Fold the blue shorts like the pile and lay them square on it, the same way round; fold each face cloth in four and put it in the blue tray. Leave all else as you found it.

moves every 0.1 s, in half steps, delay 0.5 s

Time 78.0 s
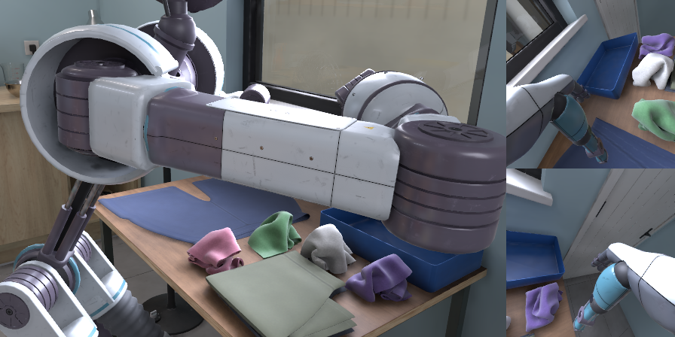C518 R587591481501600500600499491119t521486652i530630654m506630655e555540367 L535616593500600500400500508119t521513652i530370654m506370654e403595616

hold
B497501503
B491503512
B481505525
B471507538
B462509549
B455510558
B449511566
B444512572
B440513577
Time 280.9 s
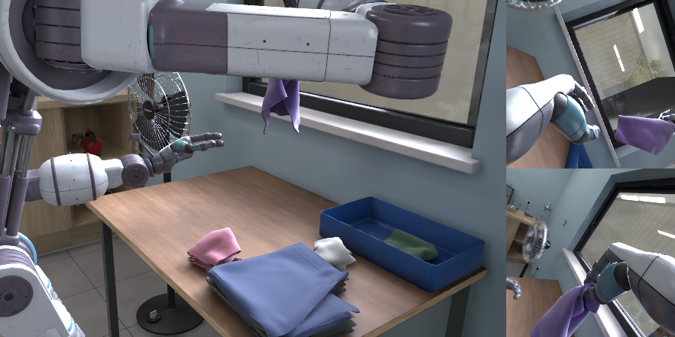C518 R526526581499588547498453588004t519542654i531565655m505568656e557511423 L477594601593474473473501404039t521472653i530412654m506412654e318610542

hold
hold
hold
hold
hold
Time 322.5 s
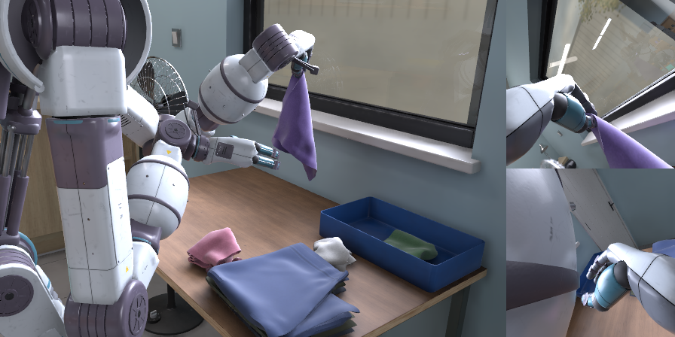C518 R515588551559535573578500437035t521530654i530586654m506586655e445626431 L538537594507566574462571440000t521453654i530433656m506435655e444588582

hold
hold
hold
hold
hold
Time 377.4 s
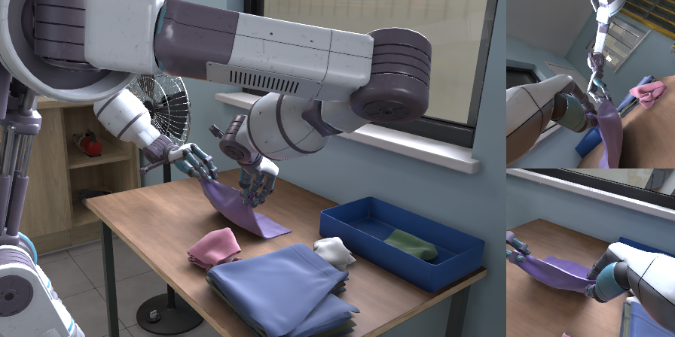C518 R506619554477594525576501565000t521547654i531566656m506563655e557522434 L474621596572555458471579554000t522452654i530432656m506435655e351533641

R523516519493498508500 L518514515502502508500
R524516518492498507500 L517514513502502508500
R525512520492498507500 L520510514501502506500e530496504
R523516519491498508500 L518514515500502509500
R523516519491498508500 L520516514500502509500
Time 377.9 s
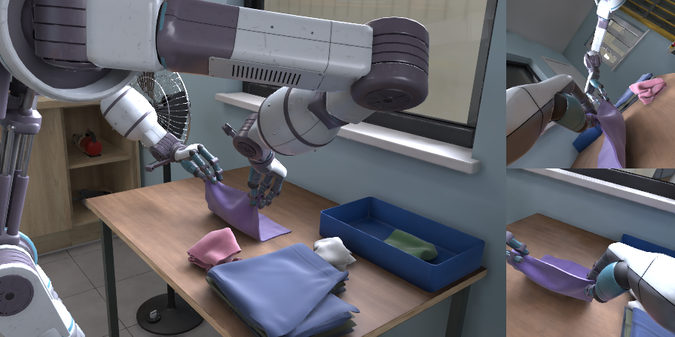C518 R511621558471594519575509566000t521547654i531566656m506563655e558518439 L478623599568560457467577555000t522452654i530432656m506435655e355533642

R523518519492500507500 L517520513500502509500
R523518519492500507500e499484535 L519518512499502507500
R522520518491498508500e497484539 L520516514502500508500
R523518519492498507500e498500529 L520516514502500508500
R522520518492498507500e498516517 L520516514502502508500
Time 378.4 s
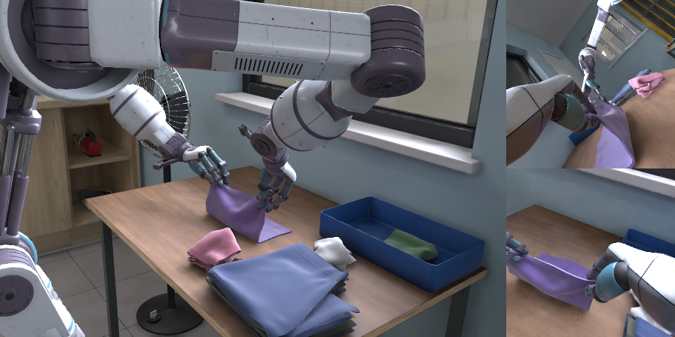C518 R517626563464593511572520567000t521547654i531566656m506563655e558514446 L482627603562565456463574557000t522452654i530432656m506435655e362533643

R520524514492498509500e497516520 L517522513500502509500
R522518518493500508500 L520516514499502507500
R519522517492500507500 L516520512499502507500
R517526513491498505500 L513522511502502508500
R514520513494498506500e496518518 L513518511501502506500
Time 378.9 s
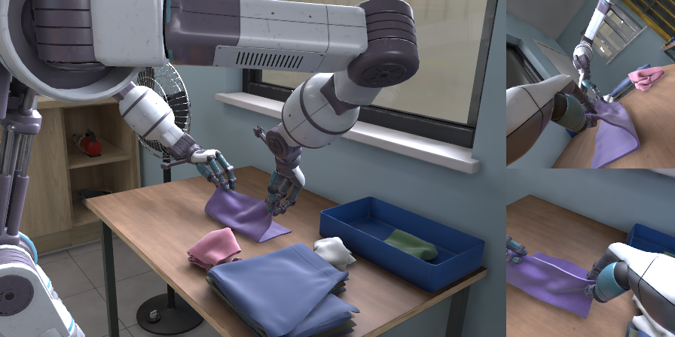C518 R522631568458591504570529566000t521547654i531566656m506563655e558511455 L487632606557569455459571557000t522452654i530432656m506435655e370534643

R512514509496500505500e498526504 L512512509500500504500
R510514506495500503500e497528499 L508510502500500504500
L504504502
hold
hold
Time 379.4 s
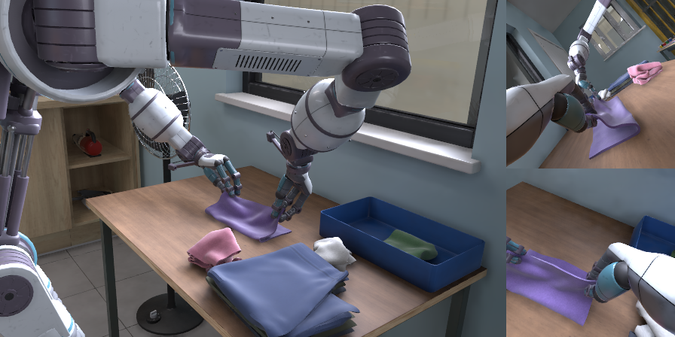C518 R527636572452588497566539564000t521547654i531566655m506563655e556514462 L491637610551573455456568559000t522452654i530432656m506435655e378535643

hold
hold
hold
hold
hold
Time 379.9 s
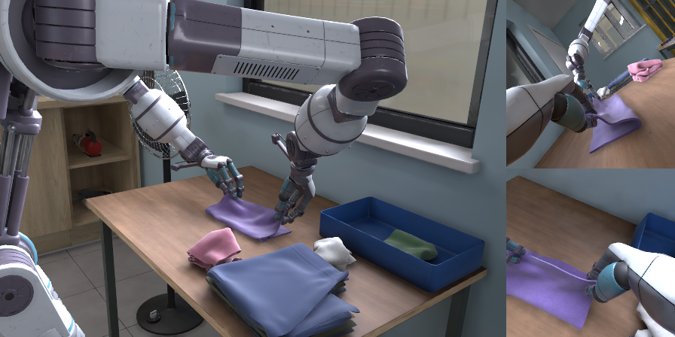C518 R528639573450586494565542563000t521547654i531566655m506563655e556519463 L492639611549574454454567559000t522452654i530432656m506435655e381536643

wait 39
R501502502 L503502501
R503506501 L504504502
R504510502 L504508502500502500500
R506512503501500502500 L505510504
R507512505 L506510503
R506514503 L507512505
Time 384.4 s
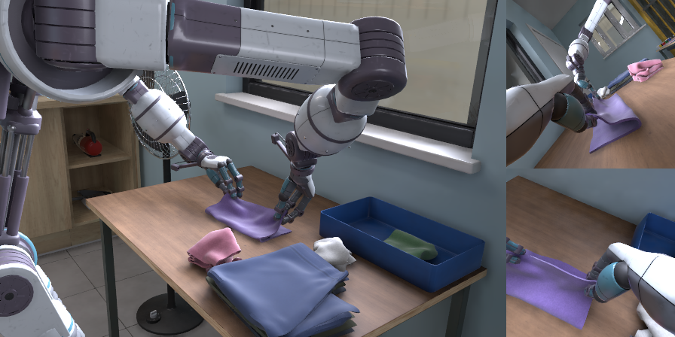C518 R528638573450586494565542563000t521547654i531566655m506563655e556519463 L492639611550574455454567559000t522452654i530432656m506435655e381536643

R505512504 L507510505
R505512504 L506510506
R505508504 L505508504
R504506502 L503506501
hold
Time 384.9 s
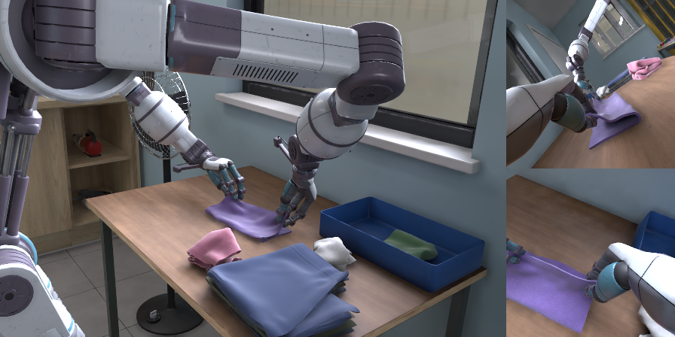C518 R530641574449586495565542563000t521547654i531566655m506563655e556521463 L493641611549574454455567559000t522452654i530432656m506435655e383538642

hold
hold
R500502500
L500502500
Rt501511497i499493498m500499499 Lt501490497i499508497m500501499
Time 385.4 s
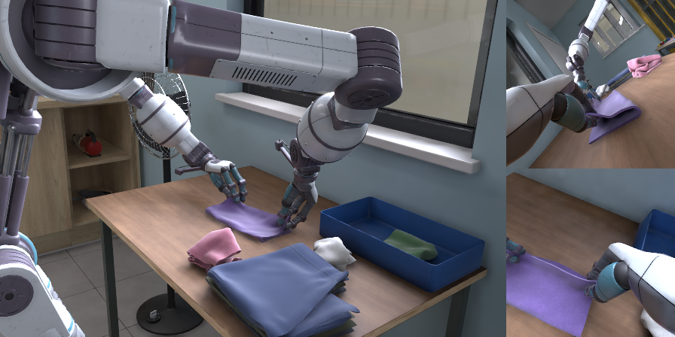C518 R531644575449586495565542563000t521547654i531566655m506563655e555523465 L495643612549574454455567559000t522452654i530432656m506435655e385540641

Rt500500498i499504499m499508499 Lt500501499i500495500m500493500
Rt500491500i499514501m500513500 Lt500509499i500492498m500488500
Rt501489500i499511499m500514500 Lt500511500i500490499m500488500
Ri500510499 Lt500510500i500492499
Rt500497500i500503499 Lt500504500i500497500m500498500
hold
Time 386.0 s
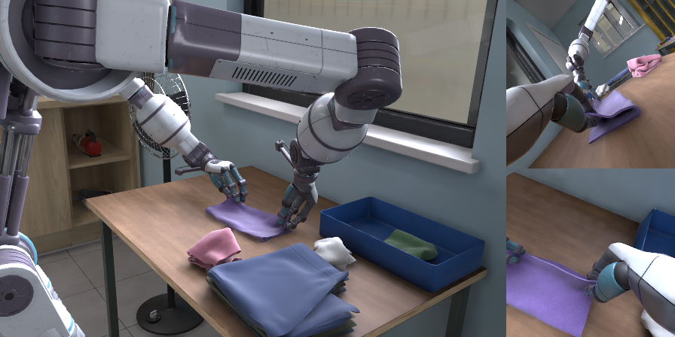C518 R531644575449586495565542563000t521546654i531566656m506564655e555523465 L495644612549574454455567559000t522451654i530432656m506434655e385540641

hold
hold
hold
hold
R505498502 L499498507
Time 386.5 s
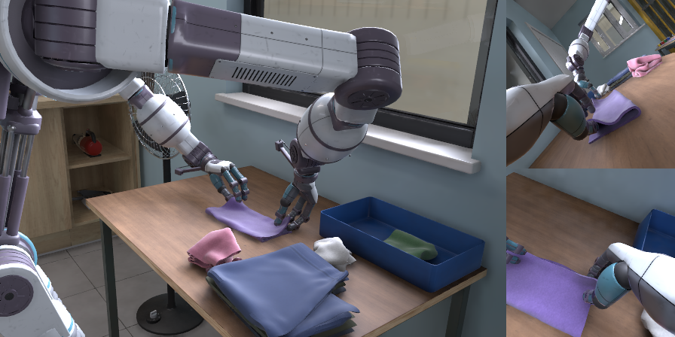C518 R531644575449586495565542563023t521537653i530579655m506579654e555523465 L495644612549574454455567559020t521463653i530422655m506422654e385540641

R510496501 L497498515498500501500
R514492504 L496498525
R515490505 L493498529e507496501
R515486505500498496500 L492496534
R516482505502494492500 L492494539
R514478504504488486500 L492496539
R511474503505486484500e503470501 L492494539
R506470503505484481500e503466501 L493492536
R504472502507482480500e504472495 L492492530
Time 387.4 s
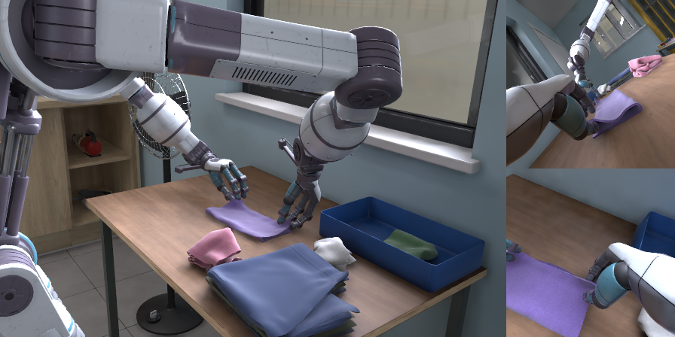C518 R533642575449586495565542563023t521537653i530579655m506579654e555522464 L494643617549574453454567558020t522463653i530422655m506422654e386539641

R500476500506480483500e504480491 L491492521500494500500
R497476499506478487500e504482491 L489490513498486501500
R497474499507476489500e503480489 L488484511498482501500
R494478497507476489500e503482489 L485486511498480501500
R494480497507476489500e502482487 L486486508498480501500
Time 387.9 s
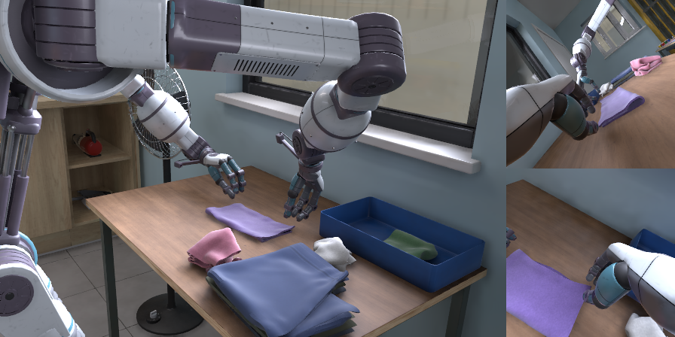C518 R537636576461592493563532571023t521537653i530579655m506579654e556516464 L492641627549574453454567558020t522462653i530422655m506422654e386539641

R491480496508476491500 L484486504498480501500
R490482494507476492500 L483482503498480501500
R486484492507476492500 L483482498498482501500
R487484494506478490500 L485482497500482500500
R487486494507482492500 L485484495500484500500
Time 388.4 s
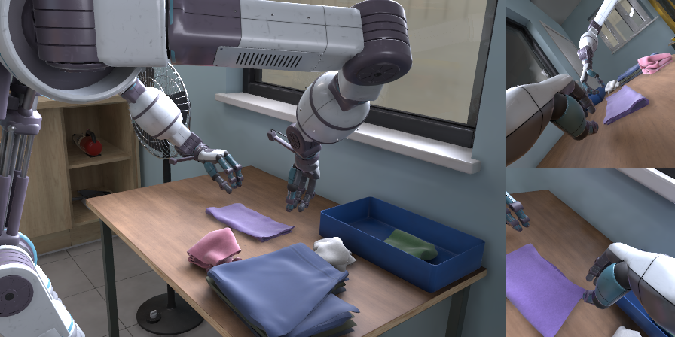C518 R537630576475597493551519584023t521537653i530579655m506579654e557511462 L489638631553574459447567552020t522463653i530422655m506422654e378536643

R489488493506484494500 L485486495498486501500
R492492493502488496500 L489490493498490501500
R494496497501494497500 L494494494
hold
hold
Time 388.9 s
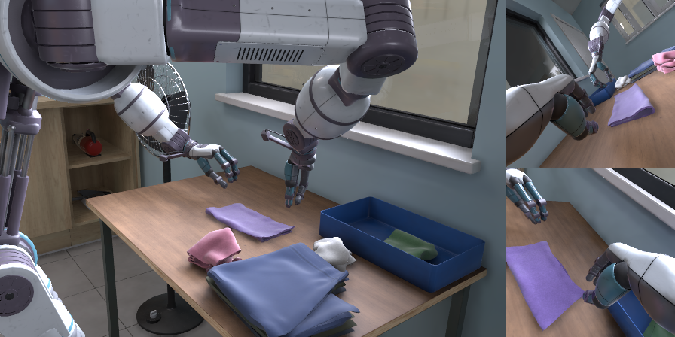C518 R535626575486599495532509594023t521537653i530579655m506579654e557508458 L485634632559574468438567541020t522462653i530422655m506422654e364533643

hold
hold
hold
R491500505502494499500t500497500i500503500m500503500e499490510
R483500507502488499500t500494500i500506500m500506500e497486520
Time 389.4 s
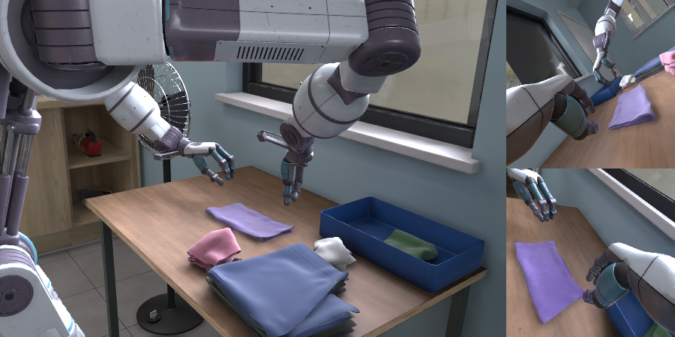C518 R533624573490599497525505597023t521537653i530579655m506579654e558507456 L483632631561574472435567536020t522463653i530422655m506422654e358531642

R475502512502480499500t500491500i500509500m500509500e497488523
R469504515502476499500t500490500i500510500m500510500e497500520
R464504518503472498500t500489500i500511500m500511500e497508520
R462508517503470498500t500492500m500508500e497510523 L500500500
R460508518503468498500t500495500e494510526
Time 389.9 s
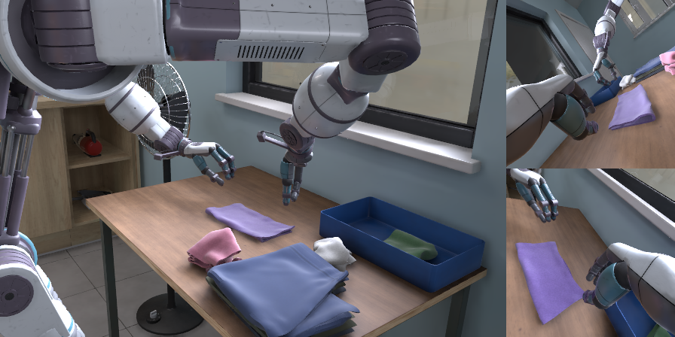C518 R532624574491600497522505597026t521535653i530581655m506581654e557506457 L483632631561574472435567536020t522463653i530422655m506422654e358531642

R460510518503468498500e493508529
R458514519503468498500e492508534
R459518517503470498500e492510534
R460516518503470498500e493514532
R460516518503468498500e493528525
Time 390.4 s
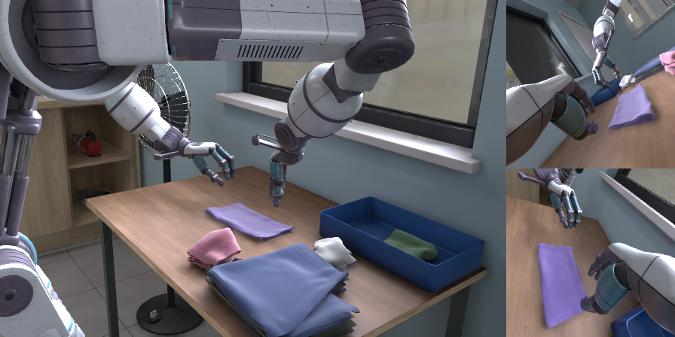C518 R523625578493600497498502600055t521521654i530596655m506596654e557506462 L483632631561574472435567536020t522463653i530422655m506422654e358531642

R458522519503470498500e494546517
R458526519503470498500e491552517
R461532516503470498500e489556518
R465536515503470498500e489560513
R475540509502474499500e490566506
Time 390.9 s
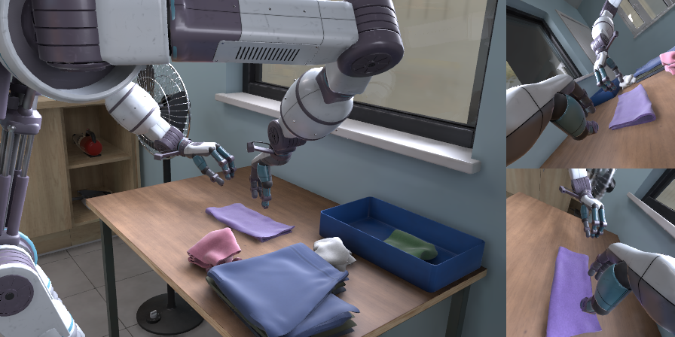C518 R512629583496600499470500595057t521520654i530596655m506597654e555509471 L483632631561574471435567536020t522463653i530422655m506422654e358531642

R487538505502476499500e490564499
R498530501503482501500e491550496
R500526500503490501500e492536498
R500516500500496500500e495520498
Re498508501
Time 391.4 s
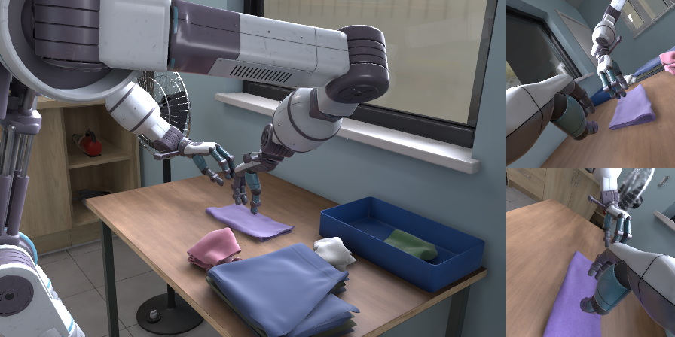C518 R502637588499600501445499583057t521520654i530596655m506597654e552522476 L483632631561574472435567536020t522463653i530422655m506422654e358531642

hold
hold
hold
R500502500
R499506498
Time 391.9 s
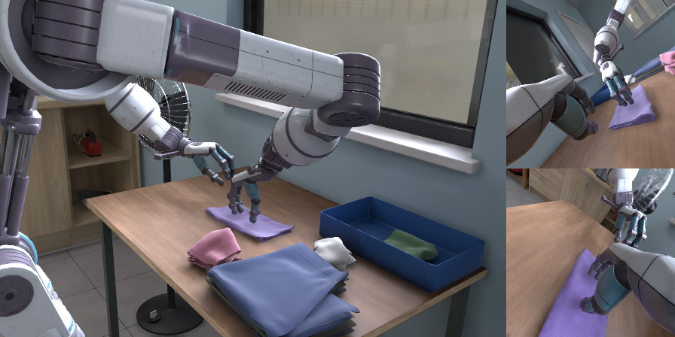C518 R502643588498600501436498577057t521520654i530596655m506597654e550534475 L483632631561574471435567536020t522463653i530422655m506422654e358531642

R500506500
R500506500
R500506500
R500508500
R500506500
R500506500
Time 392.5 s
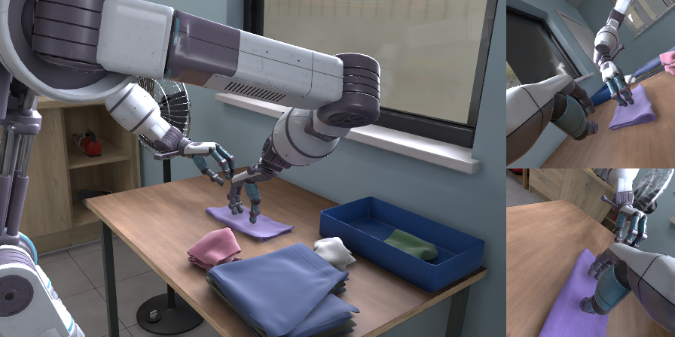C518 R501644588498600501436498577057t521520654i530596655m506597654e550534476 L483632631561574471435567536020t522463653i530422655m506422654e358531642

R500506500
R500506500
R500506500
hold
Ri500501500
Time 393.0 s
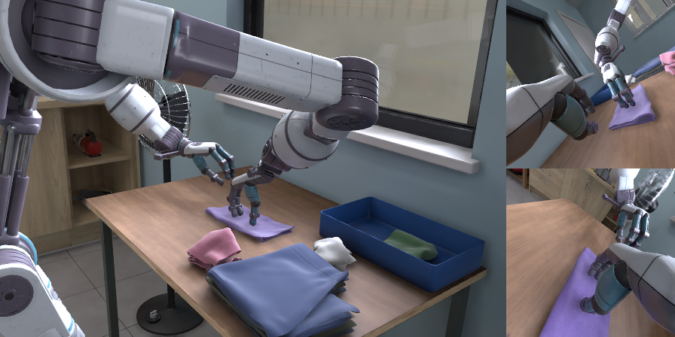C518 R501646588498600501436498577057t521520654i530596655m506597654e550536476 L483632631561574471435567536020t522463653i530422655m506422654e358531642

Rt501499499
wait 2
Rt501501500i500499500m500499500
Rt500505501i500495500m500496500
R500506500
Ri500495500m500496500
Rt500505500i500495500m500496500
Ri500495500m500496500
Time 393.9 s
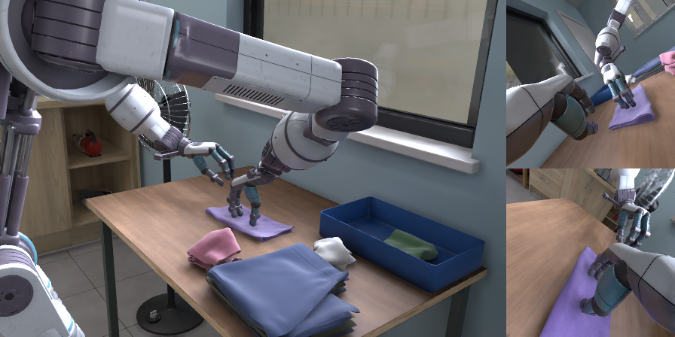C518 R501646588499600501436498577057t521519652i530596655m506596654e549536476 L483632631561574471435567536020t522463653i530422655m506422654e358531642

Rt500505500i500495500m500496501
Rt500505500i500495500m500496501
Rt500506500i500494500m500495500
Rt500506500i500494500m500494500
Rt500506500i500494500m500494500
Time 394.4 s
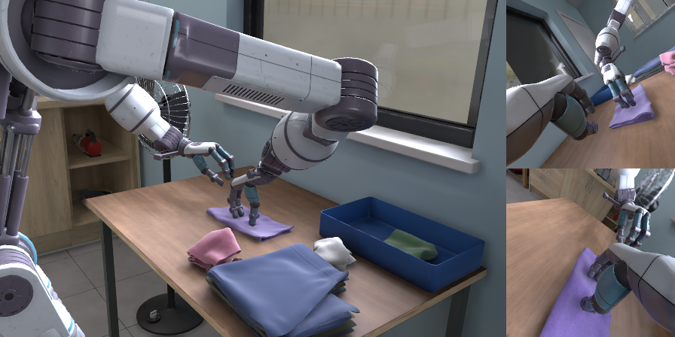C518 R501646588499600501436498577048t521522654i530590655m506591654e549536476 L483632631561574472435567536020t522463653i530422655m506422654e358531642

Rt501507500i500494500m500495500
Rt501507500i500494500m500494500
Rt501507500i500493500m500495500
Rt500507500i500493500m500495500
R502506499t500508499i500493499m500494499
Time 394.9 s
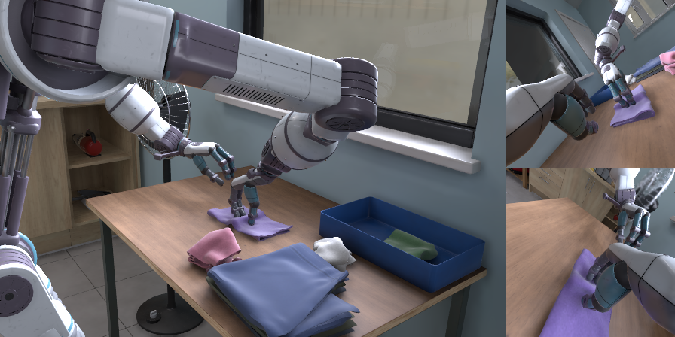C518 R501646588499600501436498577035t521527654i530582655m506584655e549536476 L483632631561574471435567536020t522463653i530422655m506422654e358531642

Rt500508499i500492499m500495500
R500506500t500508499i500493499m500495500
Ri500494499m500495500
Rt500501500i500494500m500495500
Rt500501499i500498499m500495499
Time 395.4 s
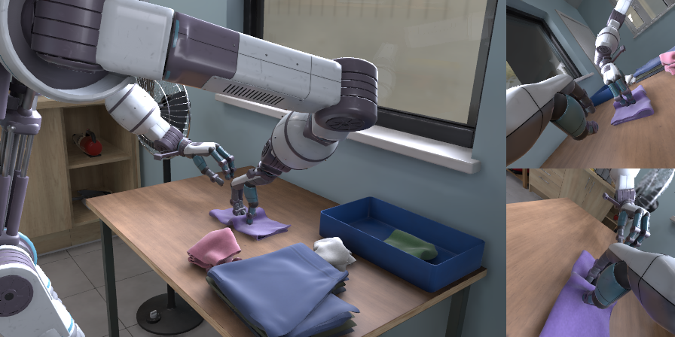C518 R501646588499600501436498577019t521535654i530573655m506576655e549536476 L483632631561574472435567536020t522463653i530422655m506422654e358531642

Rm500494500
Rm500494500
Rm500494500
Rt501508498i500496498m500498498
Rt502519495i500489496m500495496
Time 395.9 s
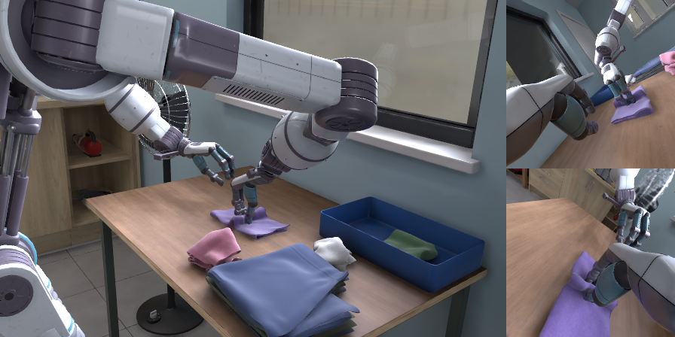C518 R501646588499600502436498577010t521538654i530567656m506569655e549536476 L483632631561574472435567536020t522463653i530422655m506422654e358531642

R501508497t503529491i499483494m501492495
Rt503530489i499481492m501490495
Ri499482492
Rt503530489i499482492
hold
Rm501489495
